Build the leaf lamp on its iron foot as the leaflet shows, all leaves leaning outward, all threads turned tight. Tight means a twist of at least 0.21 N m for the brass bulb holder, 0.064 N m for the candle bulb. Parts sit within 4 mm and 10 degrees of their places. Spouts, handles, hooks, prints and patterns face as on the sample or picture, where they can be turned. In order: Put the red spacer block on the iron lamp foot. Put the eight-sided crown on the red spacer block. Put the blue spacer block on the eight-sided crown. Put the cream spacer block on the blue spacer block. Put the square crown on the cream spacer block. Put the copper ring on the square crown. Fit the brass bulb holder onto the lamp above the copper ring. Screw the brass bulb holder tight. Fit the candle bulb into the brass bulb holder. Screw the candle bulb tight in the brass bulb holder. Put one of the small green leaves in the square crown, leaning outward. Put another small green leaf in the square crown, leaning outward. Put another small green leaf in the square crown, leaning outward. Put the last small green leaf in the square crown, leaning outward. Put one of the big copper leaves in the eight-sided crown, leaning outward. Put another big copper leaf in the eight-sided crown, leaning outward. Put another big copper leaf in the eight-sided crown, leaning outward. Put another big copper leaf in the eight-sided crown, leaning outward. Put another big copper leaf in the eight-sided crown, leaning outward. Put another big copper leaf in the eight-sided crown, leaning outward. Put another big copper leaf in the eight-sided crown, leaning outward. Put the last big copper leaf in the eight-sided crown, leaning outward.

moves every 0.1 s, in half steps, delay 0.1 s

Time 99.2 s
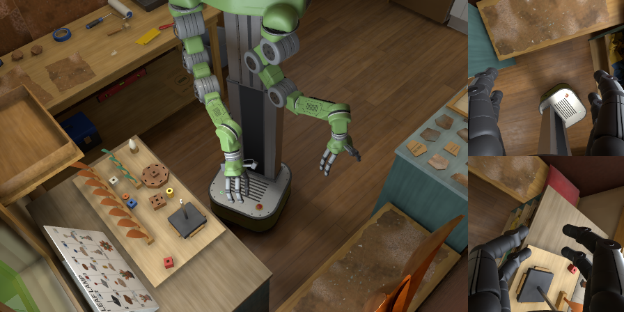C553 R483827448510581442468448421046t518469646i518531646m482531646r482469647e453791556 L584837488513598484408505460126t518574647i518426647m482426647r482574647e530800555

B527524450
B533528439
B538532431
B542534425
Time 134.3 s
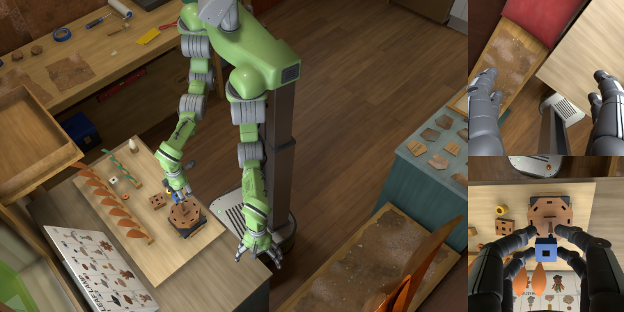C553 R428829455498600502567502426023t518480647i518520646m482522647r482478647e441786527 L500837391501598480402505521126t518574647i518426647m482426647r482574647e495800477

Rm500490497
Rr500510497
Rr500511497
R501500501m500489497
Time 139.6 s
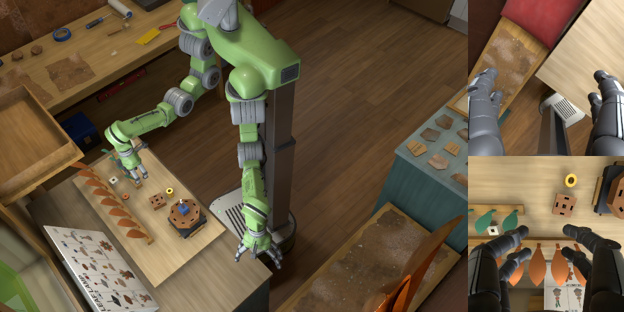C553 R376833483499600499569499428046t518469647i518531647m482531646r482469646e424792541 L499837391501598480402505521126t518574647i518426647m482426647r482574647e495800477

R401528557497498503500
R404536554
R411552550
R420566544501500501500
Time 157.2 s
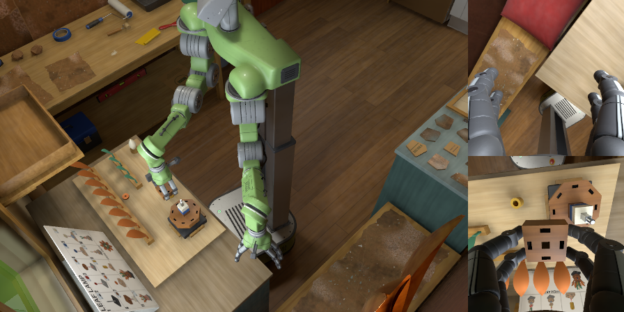C553 R413831461499600500561500421052t518465646i518534646m482534646r482466646e437781533 L499837391501598480402505521126t518574647i518426647m482426647r482574647e495800477

R558492464499488499500
R541500476500490500500
R523502489
hold
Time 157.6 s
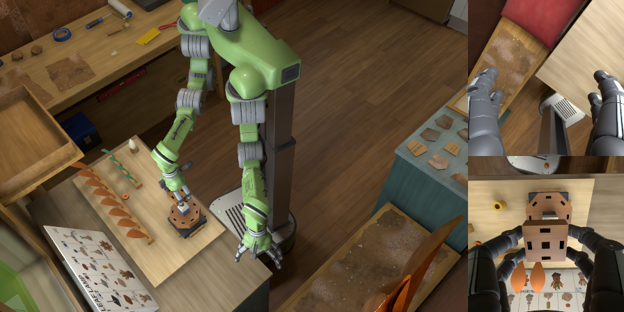C553 R425828453500600500567500426052t518465646i518534646m482534646r482466646e440779527 L500837391501598480402505521126t518574647i518426647m482426647r482574647e495800477

R500500503499500499500
hold
hold
R501504501
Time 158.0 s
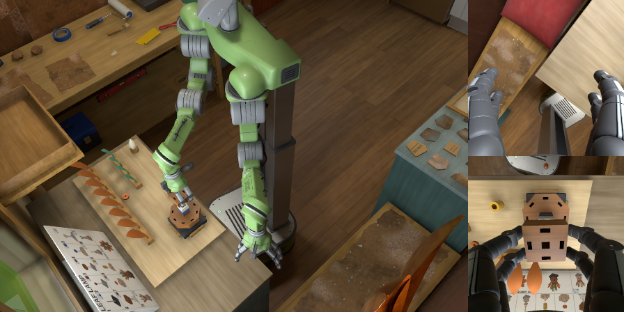C553 R426829452500600500568500427052t518465646i518534646m482534646r482466646e441779527 L499837391501598480402505521126t518574647i518426647m482426647r482574647e495800477

R501510501501500499500
R501516501
R500518503
R500518506
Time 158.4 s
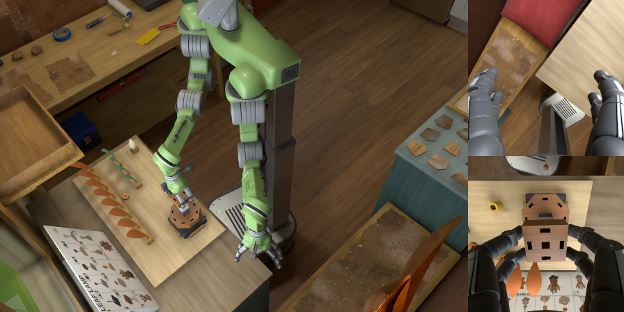C553 R426831452501600501568500427052t518465646i518534646m482534646r482466646e440779526 L499837391501598480402505521126t518574647i518426647m482426647r482574647e495800477

R500520506
R501518504
R501516501
R501510501
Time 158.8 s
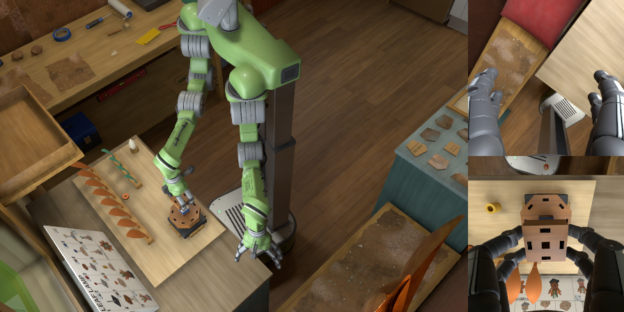C553 R426835452501600501568500427052t518465646i518534646m482534646r482466646e440782527 L499837391501598480402505521126t518574647i518426647m482426647r482574647e495800477

hold
hold
hold
R501508504
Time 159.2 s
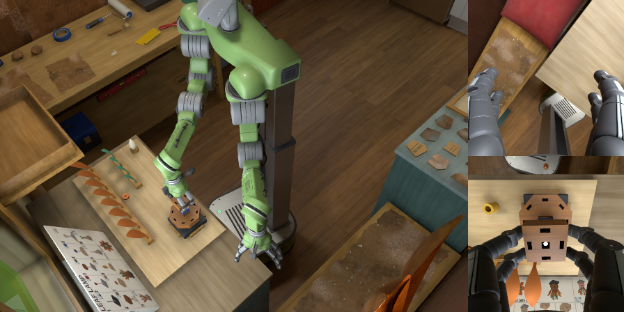C553 R426836452501600501568500427052t518465646i518534646m482534646r482466646e440783527 L499837391501598480402505521126t518574647i518426647m482426647r482574647e495800477

R501518504
R501522504
R501518501t500512498i500482496m500481496r500519496
R500512503t500504499i500494499m500494499r500506499
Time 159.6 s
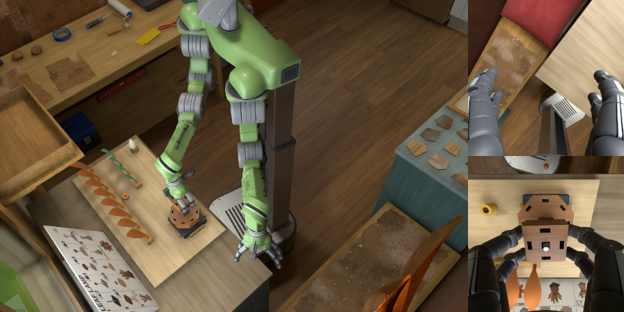C553 R426840452501600501568500427052t518465646i518534646m482534646r482466646e440784527 L499837391501598480402505521126t518574647i518426647m482426647r482574647e495800477

Rt500499500i500501500m500501500r500499500
Rt500499500i500501500m500501500r500499500
Rt500498500i500502500m500502500r500499500
Rt500498500i500502500m500502500r500498500
Rt500494500i500506500m500506500r500494500
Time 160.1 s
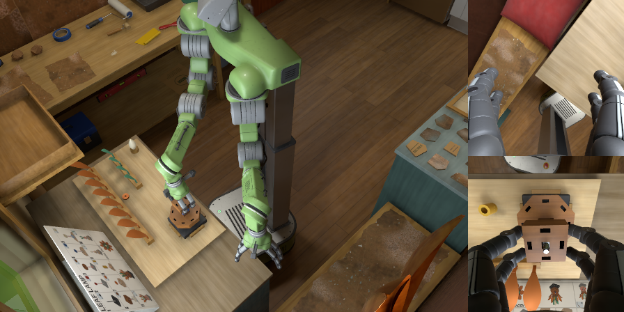C553 R426841452501600501568500427057t518463646i518536646m482536646r482463646e440785527 L499837391501598480402505521126t518574647i518426647m482426647r482574647e495800477

Rt500495500i500506500m500506500
hold
hold
hold
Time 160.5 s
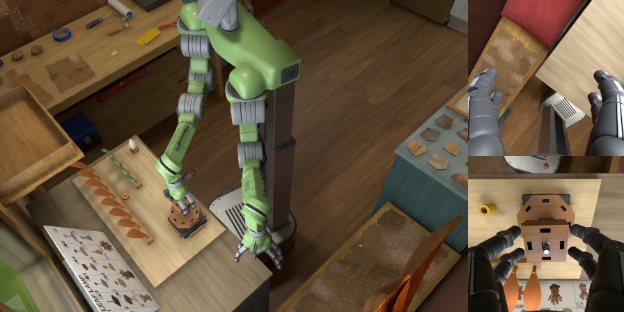C553 R426841452501600501568500427068t518458646i518542646m482542646r482458646e440785527 L499837391501598480402505521126t518574647i518426647m482426647r482574647e495800477

hold
Rt500498501i500502501m500502501r500498501
Rt500490502i500510502m500509502r500490502
Rt500481502i500520502m500520502r500480502
Rt500476501i500526500m500526500r500474500
Rt500480499i500522498m500523498r500478498
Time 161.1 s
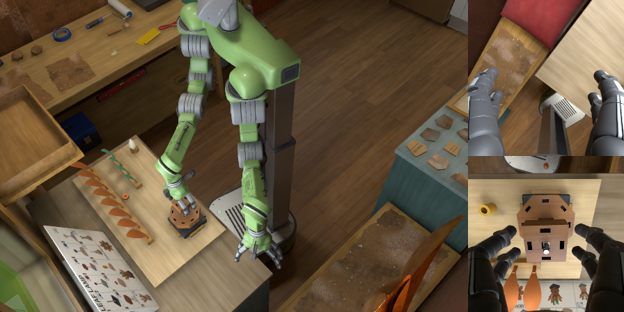C553 R426841452501600501568500427088t518448648i518552648m482551648r482448648e440785527 L499837391501598480402505521126t518574647i518426647m482426647r482574647e495800477

Rt500488498
Rt500493498
hold
Rt500499500i500501500
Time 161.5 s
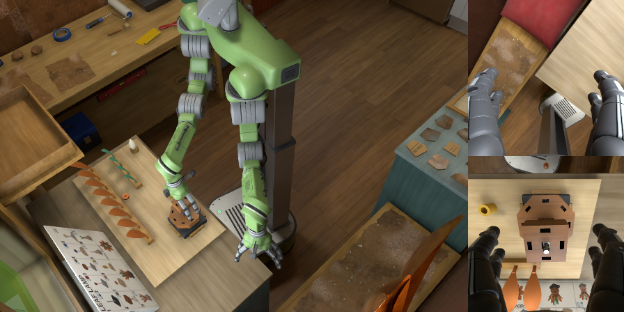C553 R426841452501600501568500427126t518427647i518573647m482574647r482427647e440785527 L499837391501598480402505521126t518574647i518426647m482426647r482574647e495800477

hold
R501486501t500509500i500494500m500494500r500506500
R501464501t500512500i500487500m500489500r500511500
R489448503500502500500t500511500i500488500m500488500r500512500
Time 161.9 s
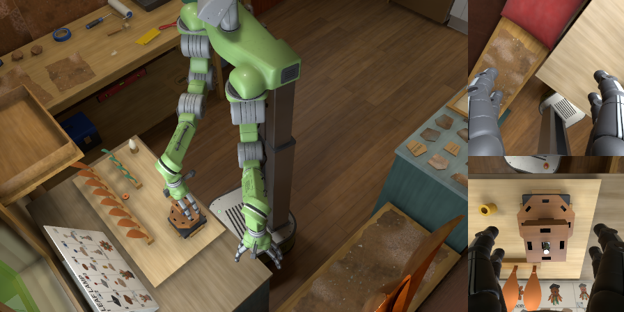C553 R426840452501600501568500427126t518428647i518572647m482573647r482428647e440784527 L499837391501598480402505521126t518574647i518426647m482426647r482574647e495800477

R466444506500506500500t500508500i500489500m500489500r500511500
R438458506500508500500t500506500i500488500m500489500r500511500
R415484509501508499500t500505500i500488500m500489500r500511500
R402514516506502497500t500505500i500488500m500489500r500511500e453504482 Le500498500
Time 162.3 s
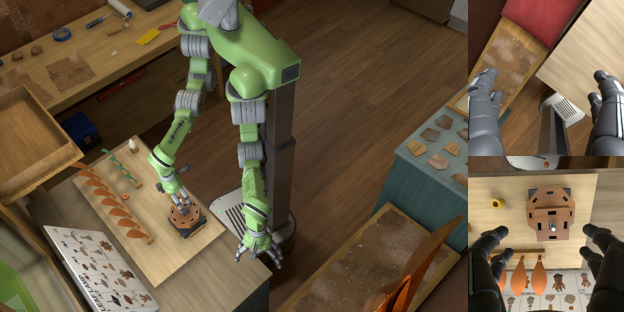C553 R420830452501600500566500424100t518441647i518557647m482558647r482443647e438779526 L500837391501598480402505521126t518574647i518426647m482426647r482574647e495800477

R401528520510490493500t500507500i500488496m500489499r500511498
R404534526513482490500t500508500i500488491m500489494r500511493
R407538529513478490500t500508500i500487486m500488489r500512488
R412544534513478490500t500508497i500489487m500488485r500512486
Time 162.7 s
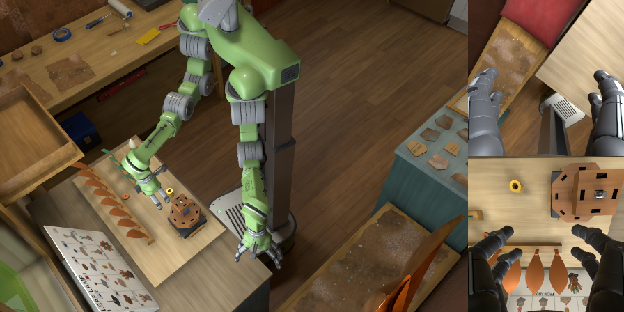C553 R400835456506600507569501428075t518449647i518540643m482543645r482457645e427779522 L499837391501598480402505521126t518574647i518426647m482426647r482574647e495800477

R417548539510480490500t500509493i500497493m500491489r500504493
R421550543507486490500t500509490i500498497m500497494r500503495
R424554546504490493500t500510488m500498498r500502498
R428556550503496497500t500510494i500497499m500498499
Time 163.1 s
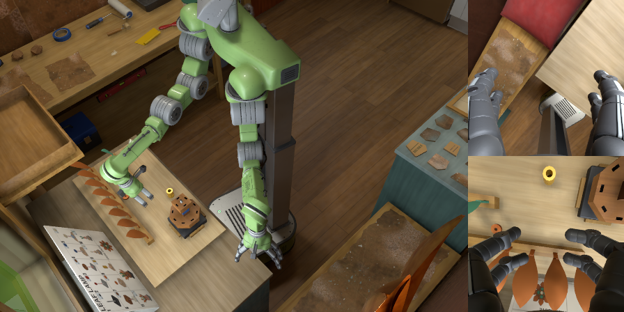C553 R382845463513598516578500438055t518461641i518532631m482531631r482467633e416780518 L499837391501598480402505521126t518574647i518426647m482426647r482574647e495800477

R434558553500502500500t500507501i500490497m500490497r500510496
R438562557499506501500t500498501i500499500m500499500r500501499
R445566558499508501500t500500496m500502501
R452568560500506503500t500501496i500502501m500502501r500498501
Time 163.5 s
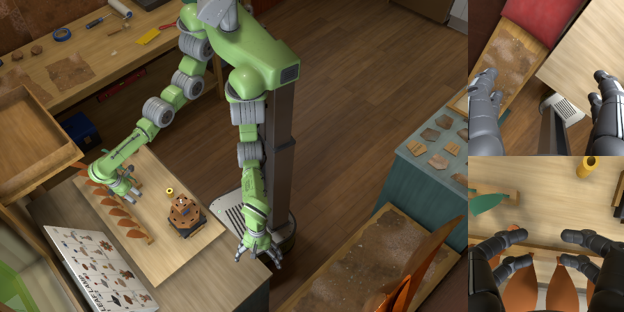C553 R368857473515597517578499438040t518469637i518525629m482525629r482474629e407785521 L499837391501598480402505521126t518574647i518426647m482426647r482574647e495800477

R459566558500504503500t500502497i500503501m500503501r500498501
R471558550t500501498i500502500
R480544540
R490528527
